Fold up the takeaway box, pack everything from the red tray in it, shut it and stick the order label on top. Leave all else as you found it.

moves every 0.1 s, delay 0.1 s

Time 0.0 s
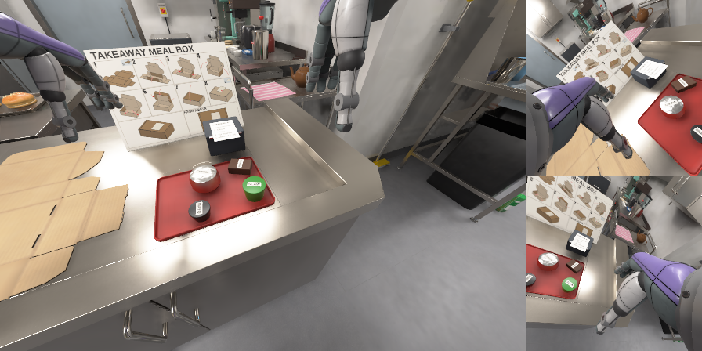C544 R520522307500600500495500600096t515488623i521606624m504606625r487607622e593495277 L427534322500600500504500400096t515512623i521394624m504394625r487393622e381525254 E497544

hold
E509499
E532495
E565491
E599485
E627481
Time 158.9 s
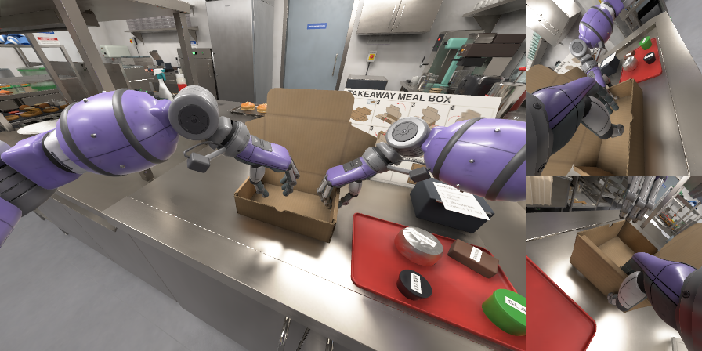C535 R549586335500600500402500519007t515539622i521560624m504561623r488561622e600531266 L506564324514598514401515492030t515476624i521431625m504430626r488430621e407537297 E513536

Rt503519491i499483493
Rt503519491m500497498
Rt503521491i499480492m500493498r500497500
Ri500479492
Rt504522490m500493498r500497500
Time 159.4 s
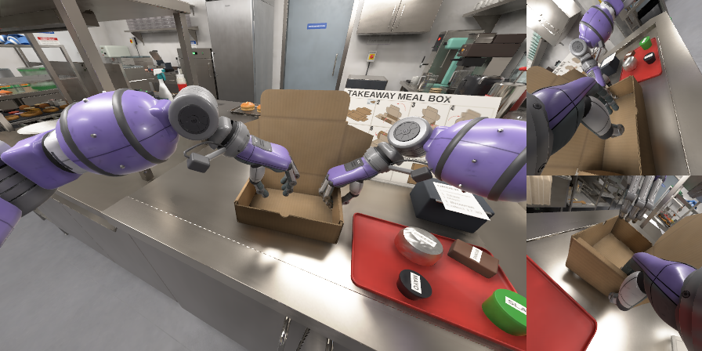C535 R549585335500600500402500520004t514540621i519559624m504558623r488558622e600531266 L506564324514598514401515492030t515476624i521431625m504430626r488430621e407537297 E513536

Rt505524489i500479491m500493497r500497500 L501500500
R498500501500497500500t504526488i497480491m500493497r500494498 L514501497500502503500
R495500503500493500500 L530501494500505506500
R493500504500491500500 L541501491500506508500
R493500504500491500500 L542501491500506508500
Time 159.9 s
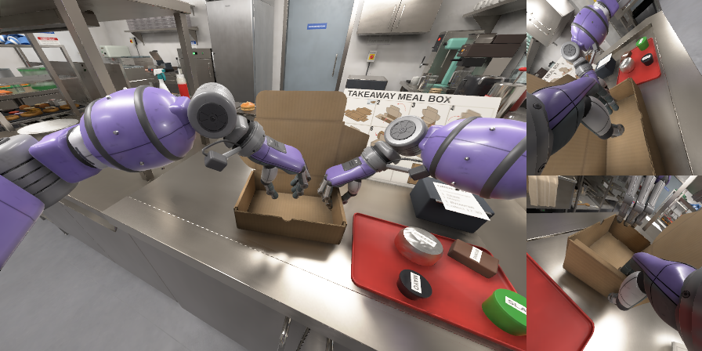C535 R548585336500600500401500515004t514539622i522557625m504557623r487556622e599532267 L512564323510599514401511495030t515476624i521431625m504430626r488430621e413536301 E513536

R493500503500491500500 L541501490500506508500
R493500503500491500500 L540501490501506508500e547487514
R495500503500494500500 L528501493501504505500
L512500497500502502500
hold
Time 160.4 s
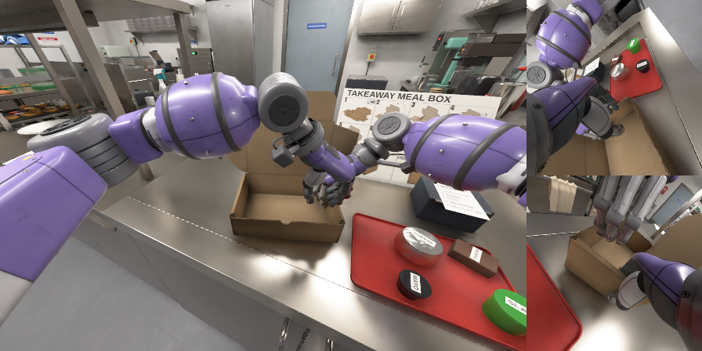C535 R545586338500600500400500500003t515539622i521557625m504557623r487555622e592533272 L531565319498599514400497505030t515476624i521431625m504430626r488430621e435531309 E513536

hold
L508509500497499501500
Rt505533482i498476488m501491495r501494498 L516518499494498502500
Rt505534481i498475487m501490495 L514520499494498502500
Rt506535481i498474487m501489495r501494497 L506515500
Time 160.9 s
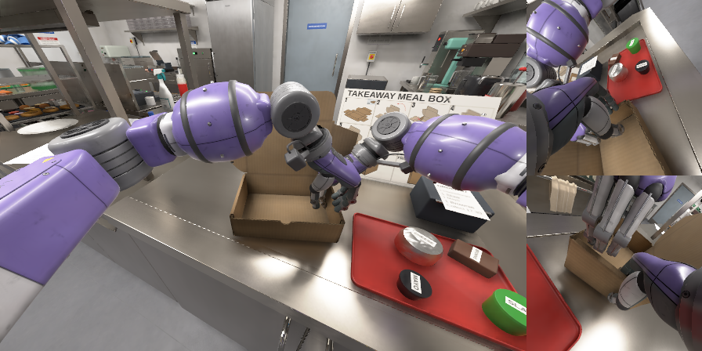C535 R545585338500600500400500500003t515539622i521557625m504557623r487555622e592533272 L535569318496600508400495504030t515476624i521431625m504430626r488430621e440533310 E513536

Rt506536480r501494497 L500512500
Rt504529486i499480491m501492496r501496498 L499513500
R499500500t501510497i500493498m500498499r500499500 Li500497501
R499500500t501500500i501501500m500501500r500501500 L499509500i500495501m500496502
R499500500t501500499i502502500m500502500r500502500 Li500496501m501495502
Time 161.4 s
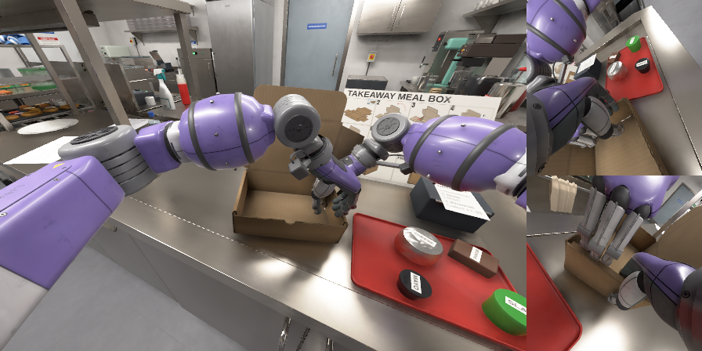C535 R545586338500600500400500500005t514536623i519556625m504556623r487555622e593533272 L536573318497600507400497503028t515476624i521432625m504434624r488430621e441536310 E513536

Rt500500499i501503500m500502500r500502500 Lm501495502
Rt500500499i501503500m500503500r500503500 Li500499500m501495502
Rt500499499i501503499m500503499r500503500 Li500501499
Ri500503499m500503499
Li500501500
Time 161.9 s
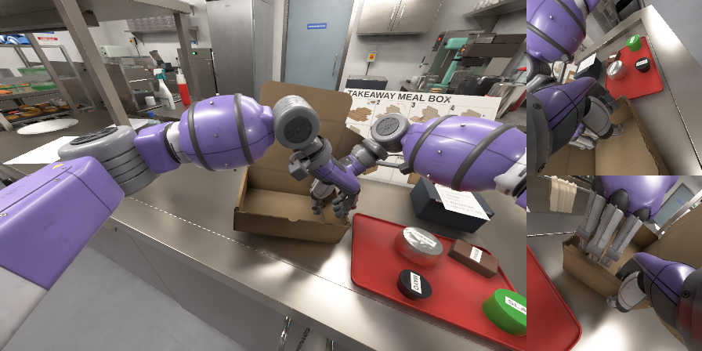C535 R544586338500600500400500500014t514533623i521562625m504561623r487559622e593533272 L536573318497600507400497503031t515476624i521430625m504430626r488430621e441536310 E513536

hold
Rt501498501i500503501m500504502r500501500
Rt501504500i500499500m500502502
Rt502512498i500494499m500499501r500504500
Rt502517495i499491498m500496499r500499499
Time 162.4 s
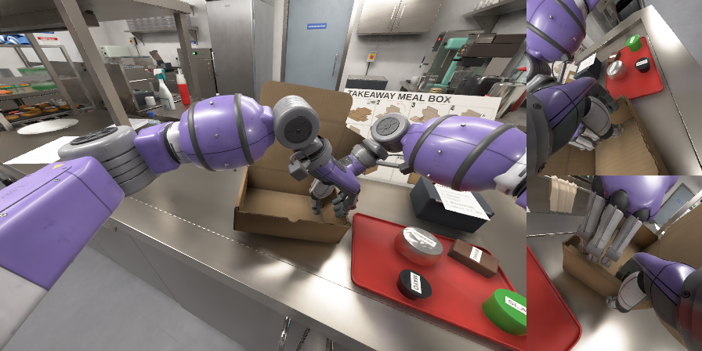C535 R544586338500600500400500500018t515532623i521565625m504565624r487561622e593533272 L536573318497600507400497503031t515476624i521431625m504430626r488430621e441536310 E513536

R501501501t501512496i499493498m500497499r500497499 Lm500498500
Rt501506499i500496499m500498500r500498500 Lm500498500
Rt500500501i500498500
Rt500498501i500499500m500500501 Lm500499501
Ri500499500
Rt499498500 L500502499
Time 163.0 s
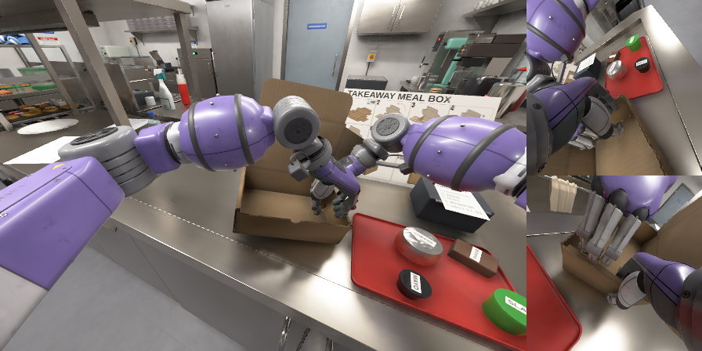C535 R545586338500600500400500500008t515538623i521561625m504562625r487561622e593533273 L536573318497600507400496503031t515476624i521431625m504430625r488430621e441536310 E513536

Ri500500501 L499500499
Rt500498501 L499498500m501500500
R500500500 L499496500
Rt500495501i500502500m500502500r500504500 L500493500
Rt500494501i500503500 L499491500
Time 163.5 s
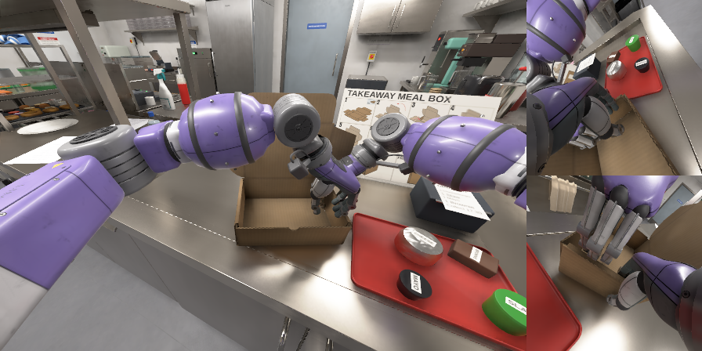C535 R545586338500600500400500500011t515535624i521561626m504562625r487561622e592533272 L536573318496600507400496503030t515476624i521431625m504431626r488430621e441536310 E513536

Rt500494500m500502500r500504500 L498490500m499500500
Rt500497500r500501500 L498490500
R500500500500501500500t500501500i500494500r500495500 L499492500500500501500t500499500m500501500r500503500
R499500499500502500500t500501500 L502496499500501502500t500495499i500503499m500502499
R499501499500503500500t500504499i500498499r500495500e503497498 L504499499499502502500t500499500i500502500m500503500r500501500
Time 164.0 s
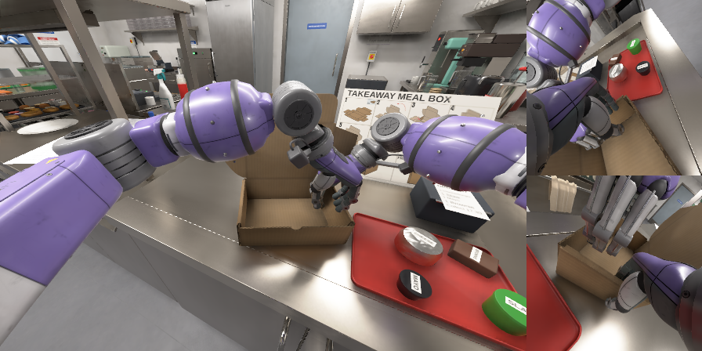C535 R545586338500600500400500501021t515528624i521564626m504565625r487564622e593533272 L535568318495600507400495504030t515476624i521431625m504430626r488430621e441533310 E513536

R498501499500504500500t501510497i500498498m500498499e503496498 L505500499499502503500t500497500i500504500m500505500r500503500
R498500500500504500500t502516496i500496498m500496499 L504500499499502503500r500504500
R497500500500504500500i500495498r501497499 L504500499500502502500t500497500i500504500m500505500r500505500
R498500500500504500500i500494498r501496499 L504501499500502502500t500497500i500504500m500505500r500505500
R498500499500504500500t500505499i499493498m500498500r501495498 L505500499500502503500t500497500i500504500r500504500
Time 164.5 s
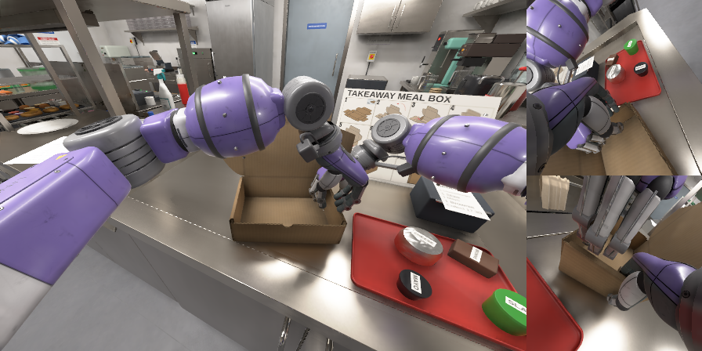C535 R544586338500600500400500506009t516537623i521559624m504562624r487560622e594532271 L537567317491599506401491507021t515472624i521435625m504436625r488435621e445532310 E513536

L505500499499502503500t500497500i500504500m500505500r500505500
Rt500507498m500498500 L504500499499502502500t500497500i500504500
Rt500509497m500498499r500498499 L504500499499502502500t500497500i500504500m500505500r500505500
Ri500494498 L504500499500502503500t500497500i500505500m500505500r500505500
Rt501509497 L504501499t500496500i500505500m500505500r500505500
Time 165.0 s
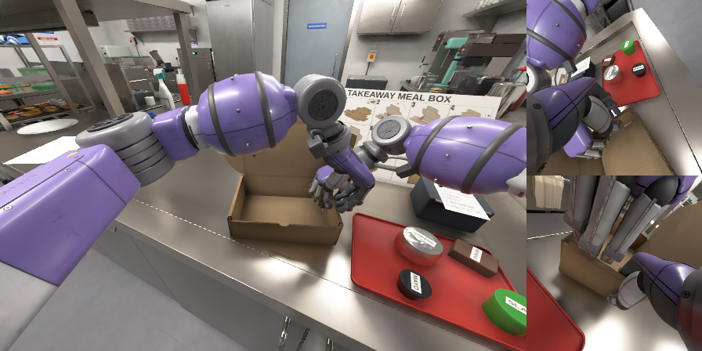C535 R543586337500600500401500510006t515537623i520557624m504559624r488558621e595532271 L539567317488599506401487510010t515467624i521441625m504443625r488442621e450531310 E513536

L502500499500501501500i500505500m500504500r500504500
Lt500496501i500505500r500503500
Lt499496501
Lt499495500
L503503500500499499500t500496499i500502499m500501499
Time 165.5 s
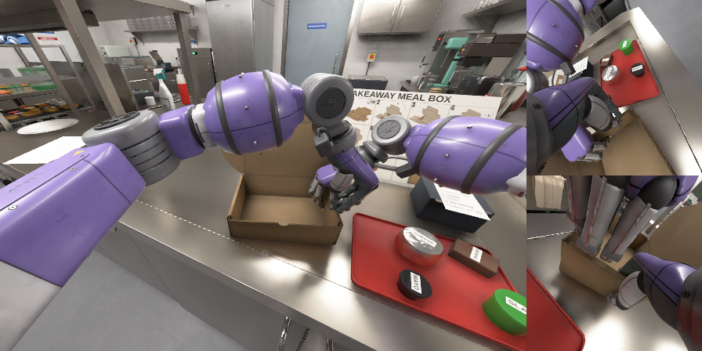C535 R543586337500600500401500510006t515538623i521557624m504559624r488558621e595532271 L540567316485599505402484512000t515462625i521448626m504449626r488449622e452531310 E513536

L507508500500498499500t501493497i500504498m500502499e503501500
L508512499500497499500t501488495i499507497m500504498
L505511499500498499500t501496499i499503499m500501500
L502510499
R499501500i500493498m500498500 L500510500t501497499
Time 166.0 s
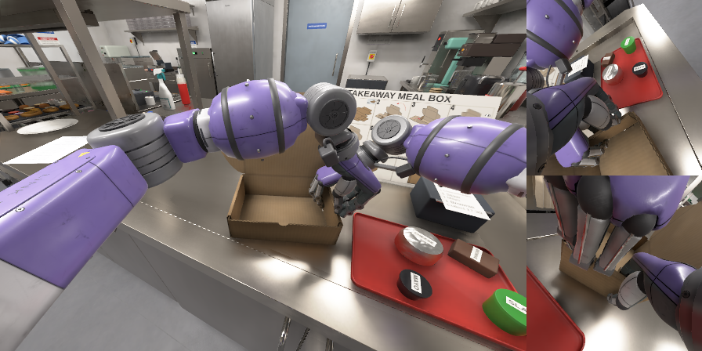C535 R543586337500600500401500510006t515538623i521557624m504559624r488558621e595532271 L542570316486599505402485509000t515458624i521449625m504451625r488449622e453532310 E513536

L500512500t501492497i500506498m500502499
R500501501 Lt502487495i500509497m500504498
Rr500499500 Lt503486495
Li499509496m501505498r500504500
hold
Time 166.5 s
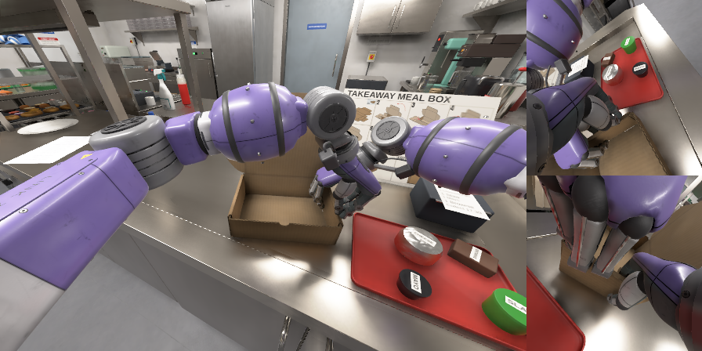C535 R543587338500600500401500511006t515537623i521557625m504558624r488558621e595532271 L543571316487599506401487509000t513458623i522451625m504450625r488449622e453532311 E513536

Rr500498499
hold
Rt500505499i500497499m500499500r500499500
Rt500501500i500501500m500500501r500501500
Rt500499500m500501500
Rt500499500i500502500m500502500r500502500
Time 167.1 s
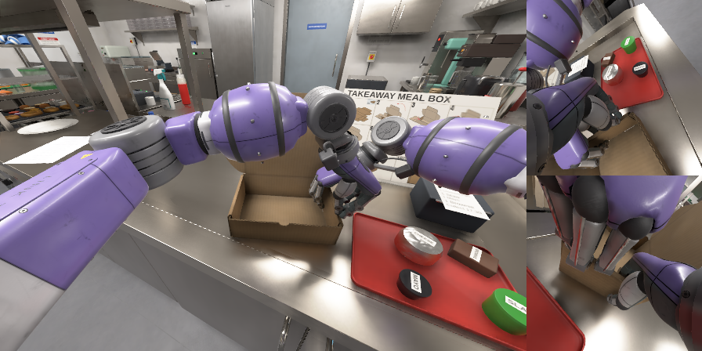C535 R543587337500600500401500510007t515536623i521557625m504558625r487558621e595532271 L543571316487599506401486509000t514458624i522451625m504451625r488453622e453532311 E513536

Rt500498500i500502500m500503500r500503500
Rt500498500i500503500m500503500r500503500
Rt500494500i500505500m500505500r500506500
Ri500505500
Rt500495501i500504501m500503501r500504500
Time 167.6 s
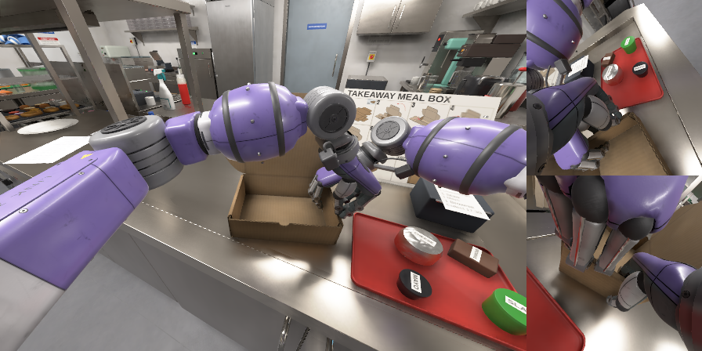C535 R543587337500600500401500510015t515532624i521562625m504563625r487563621e595532271 L543571316487599506401486509000t514458624i522451625m504451625r488453622e453532311 E513536

hold
Rm500501500
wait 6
L498512501t504478491i498513495m500507497
L498514501t506469484i497519491m501510495
Lt506468483
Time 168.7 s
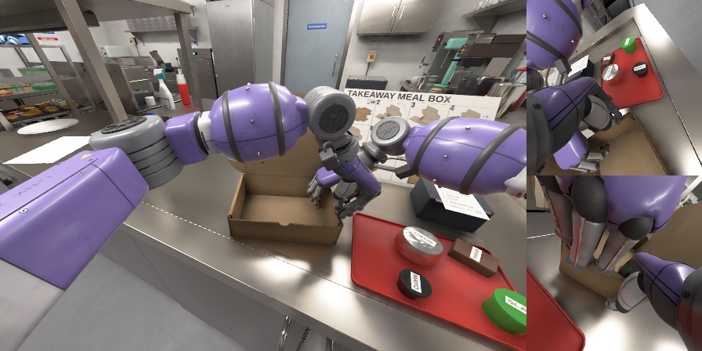C535 R543587337500600500401500510024t514527625i521566626m504566625r487567621e595532271 L543571316487599506401487509000t514458624i522452625m504451625r488453622e453532311 E513536

Lm500511494
L498509500
L498502500
L498493502t507468483
L497485502
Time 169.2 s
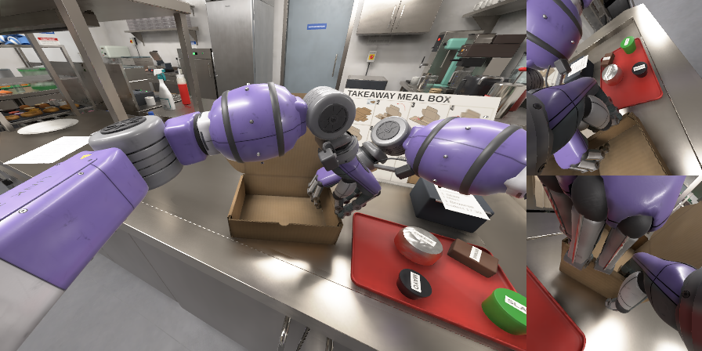C535 R543587337500600500401500511024t514527625i521566626m504566625r487567621e595532271 L542571316487599505401486509000t512457623i521454624m505450625r488453622e453532311 E513536

L498486500t505483493i498508496m500506497r500496500
L499494499
L500499500t506473486i498516491m500509494
Lt505479491i500513494m500507496
Lt507470483i499519490m501510494
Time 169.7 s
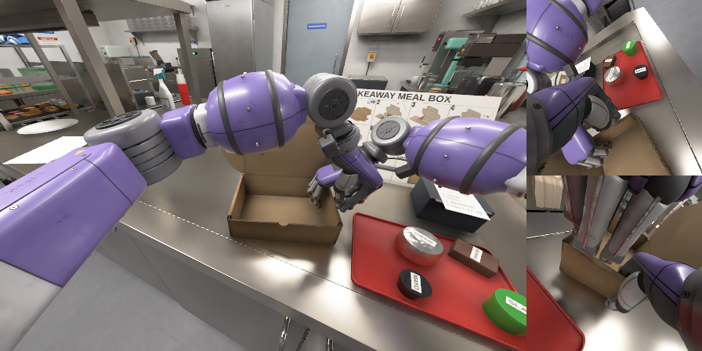C535 R543587337500600500401500510024t514527625i521566626m504566625r487567621e595532271 L542567316486599505401486509000t512456623i520451625m504450626r488449622e453530310 E513536

Lt506476488i498515493m501508495
hold
Lt505480490i498512494m501507496 E499500
Lt503492497i500505498m501503499 E483499
Lt503499499i501501500m501501500 E455498
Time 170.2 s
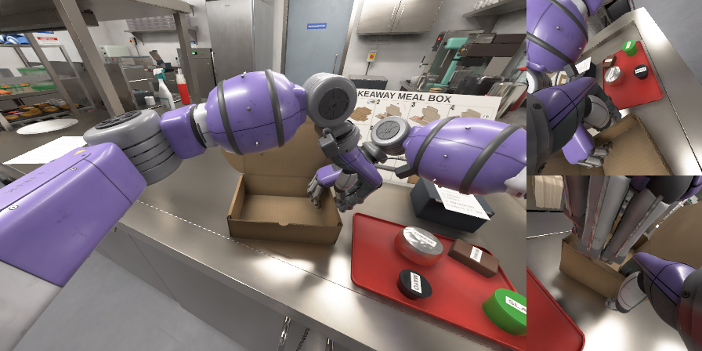C535 R543587337500600500401500510024t514527625i521566626m504566625r487567621e594532271 L541567316486599505401486509000t512453622i520451625m503449625r488449622e453530310 E512536

Lt502503500i502500500m500501500 E424497
E406496
E409496
E435497
hold
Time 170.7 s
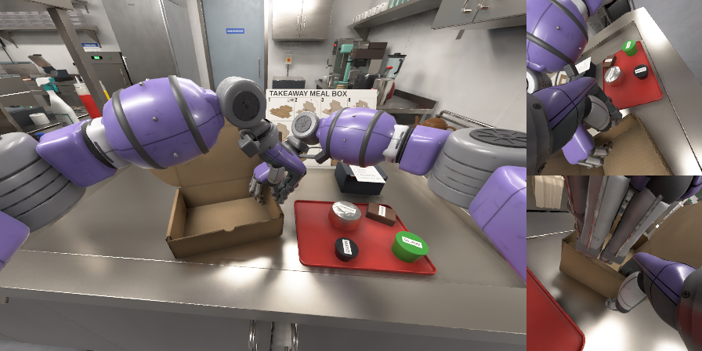C535 R499587346500600500404500472024t514527625i521566626m504566625r487567621e571532303 L505567326486599500405486472000t512458623i522453625m503449626r488449622e425531287 E490535

Lt501499499i501497501
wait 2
Lm501501499
hold
L499500499t501499500
L484499494500500497500t501501500i501496501m500500499r500499500
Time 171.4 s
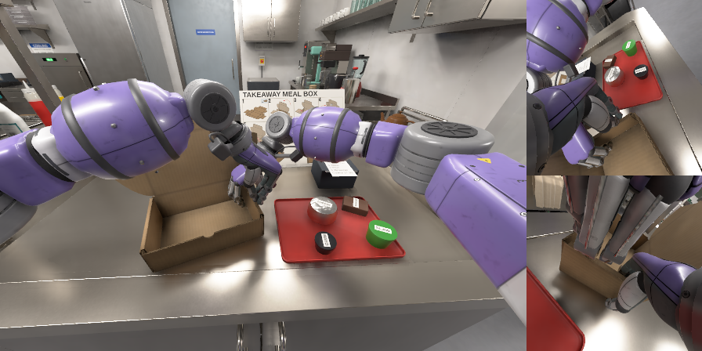C534 R489587345500600500407500464024t514527625i521566626m504566625r487567621e565532309 L497567326486599498408486464000t512458622i523452625m504449625r488449622e421531280 E486534

R500499500 L464497488501500493500t501504501i501491502m500496500r500496500e461507478
R499484500 L451496483502500491500t501508501i501491501m500494500r500493500e449510467
R499465500t501499500i500501500m500501500r500501500 L448495481503500490500i501488502m500494500e449512461
R507458499500503500500t501494500i500507500m500507500r500506500 L449496481502500490500i500489502e454513458
R516465497500507500500t500488500i500512500m500512500r500512500 L449496482502500491500t501501501i500491501
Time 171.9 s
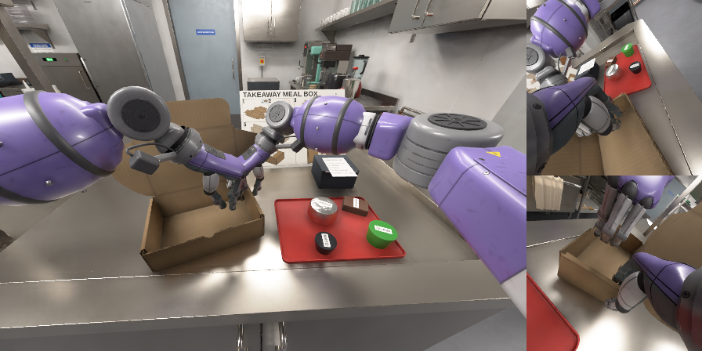C534 R489578345500600500406500465025t515527625i521567626m504567625r487568621e565529309 L478566319499600502407500464006t513465623i523446627m504443625r488442622e403534269 E486534

R528479495500511500500t500484500i500516500m500516500r500514500 L452496482502500491500i499494500
R539490493499514500500t500482500i500517500m500517500r500516500 L450497482501500491500t501499501i500495500
R546496492499517500500t500482500i500517500m500517500r500517500e550496477 L449501486502501489500i500495500
R548498492500518500500t500482499i500517499m500517500r500515500e550495473 L448507491504501487500i500495500
R546498492500517500500t500485499i500514499m500515500r500513500e546498471 L448512494505500485500t501499500i500496499
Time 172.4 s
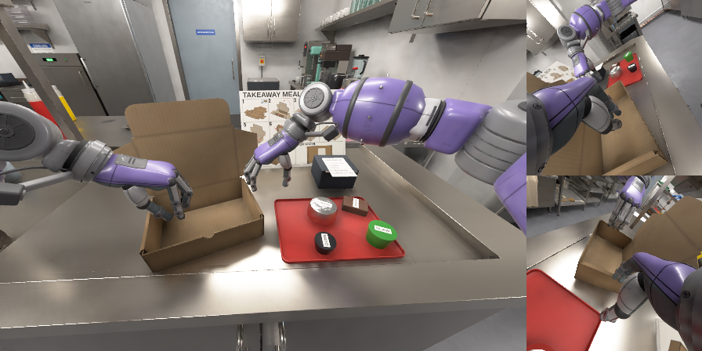C534 R506570342500600500401500488075t515502625i521592626m504592625r487592622e583524302 L453565311517598507408518465008t514465624i522443627m504442625r488442622e384541245 E486534

R546497492499517500500i500509499r500509500e541499470 L448513495505500485500
R546498492499517500500r500507500 L464510497504500490500i500498499
R547497492500518500500 L484505499i500502498
R547497492500517500500 Li499503499
R546498492499517499500
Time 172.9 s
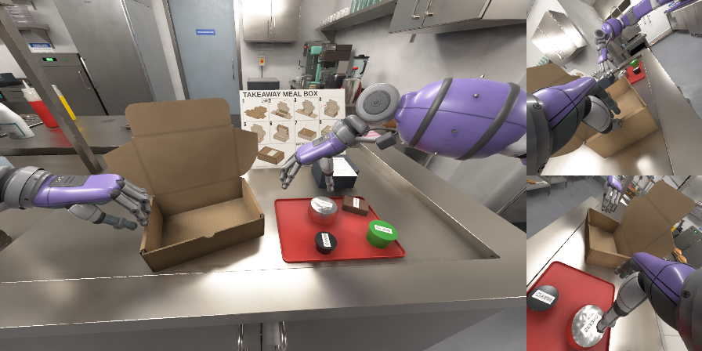C534 R530569338499600501402499519096t515490624i521604625m504604625r487605622e604524286 L436568310534593513413536466008t515464624i521442626m504442625r488442622e379546229 E486534

R531498494499512499500
hold
R502500500
hold
hold
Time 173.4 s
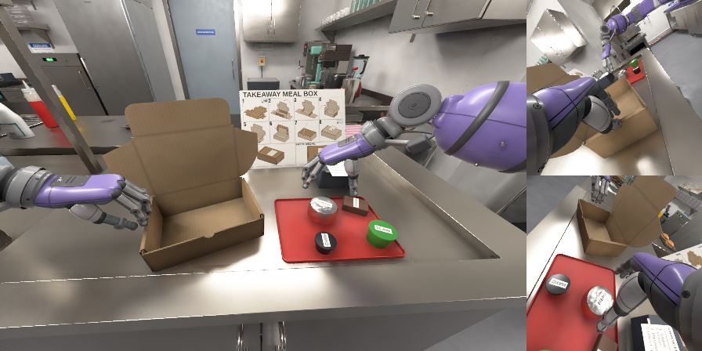C534 R541568336500600500405500532096t515490624i521604625m504604625r487605622e613527275 L436569310533593513413536466007t515464624i521443626m504442625r488442622e379546229 E486534

hold
hold
R499500499
hold
hold
hold
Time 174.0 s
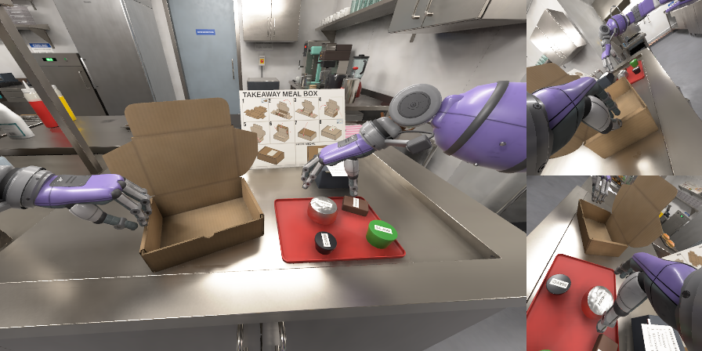C534 R541568336500600500405500532096t515490624i521604625m504604625r487605622e612527276 L436569310533593513413536466007t515464624i521443626m504442625r488442622e379546229 E486534

R500520500 L500506499
R500539499500499500500 L500511498500499500500
R500547499e502509500 L500513499
R500537500e501505500 L500511500
R499521500 L500510500
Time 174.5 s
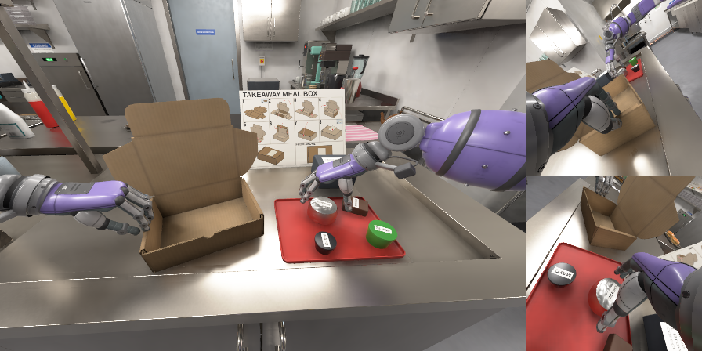C534 R541582336500600500405500531096t515490624i521604625m504604625r487605622e613530276 L436572309533593513413536466007t515464624i521443625m504442625r488442622e379547228 E486534

L499511499i501499500
L499511500m500500502
R500500501
Rt500507501i500495501m500495500r500495500
hold
